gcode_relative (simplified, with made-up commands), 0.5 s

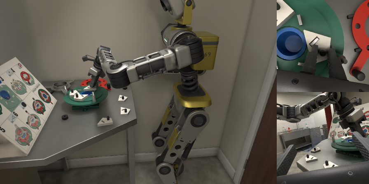R 256 -111 138, 60 76 25, 78 -63 5, 110. L 508 -35 86, 39 -16 -91, -37 -93 0, 21. Base. Camera 281 953 514, -3 -90 -44, -100 3 -1

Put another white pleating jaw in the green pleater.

T2 G91 G1 X-44.8 Y45.3 Z28.7 A0.7 B0.8 C-9.8 S20.7
